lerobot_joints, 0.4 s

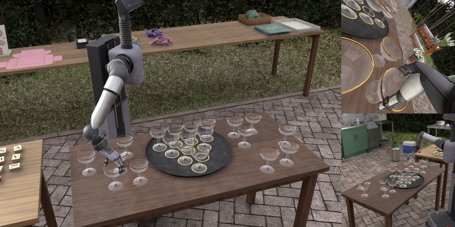R joints 119 48 -58 79 -89 62 52, 291 -596 108, 0 0 -100, 100 -3 0, 81, tips 14 -12 103, 18 82 106, 3 82 106, -11 81 102. Torso joints 773. Base. Camera 1033 -1608 1055, -36 80 -48, 92 40 -3
{"j1.pos": 119.3, "j2.pos": 47.7, "j3.pos": -57.7, "j4.pos": 79.3, "j5.pos": -89.0, "j6.pos": 61.8, "j7.pos": 52.4, "grip.pos": 100, "thumb_x.pos": 13.8, "thumb_y.pos": -12.1, "thumb_z.pos": 102.5, "index_x.pos": 17.7, "index_y.pos": 82.2, "index_z.pos": 106.1, "middle_x.pos": 3.0, "middle_y.pos": 81.7, "middle_z.pos": 105.5, "ring_x.pos": -11.1, "ring_y.pos": 81.0, "ring_z.pos": 102.1, "t1.pos": 773.0, "forward.pos": 0.0, "left.pos": 0.0, "turn_left.pos": 0.0}

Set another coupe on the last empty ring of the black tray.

{"j1.pos": 122.8, "j2.pos": 44.5, "j3.pos": -62.5, "j4.pos": 81.9, "j5.pos": -89.4, "j6.pos": 64.2, "j7.pos": 53.7, "grip.pos": 82, "thumb_x.pos": 11.9, "thumb_y.pos": 17.5, "thumb_z.pos": 106.7, "index_x.pos": 16.7, "index_y.pos": 68.1, "index_z.pos": 108.0, "middle_x.pos": 4.1, "middle_y.pos": 70.1, "middle_z.pos": 105.3, "ring_x.pos": -10.3, "ring_y.pos": 74.1, "ring_z.pos": 102.8, "t1.pos": 772.9, "forward.pos": 0.0, "left.pos": 0.0, "turn_left.pos": 0.0}
